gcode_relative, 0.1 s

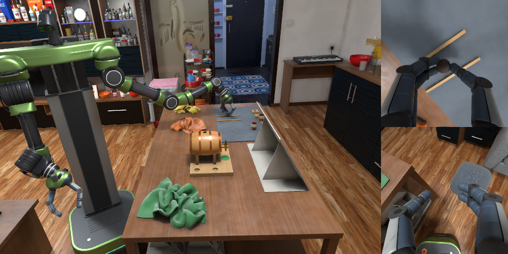R 606 -118 899, 68 6 -73, 7 -100 -2, 52, tips 0 -35 146, 12 34 147, -12 34 147. L 143 956 858, -9 24 -97, 93 37 0, 19, tips 0 18 144, 12 -18 146, -12 -18 146. Base. Camera 1447 -7 1552, -80 40 -44, 47 88 -6

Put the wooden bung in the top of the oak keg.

T1 G91 G1 X0.0 Y0.0 Z0.0 A0.0 B0.0 C0.0 S51.9
T2 G91 G1 X12.5 Y-8.5 Z11.4 A0.1 B0.0 C-0.8 S4.1
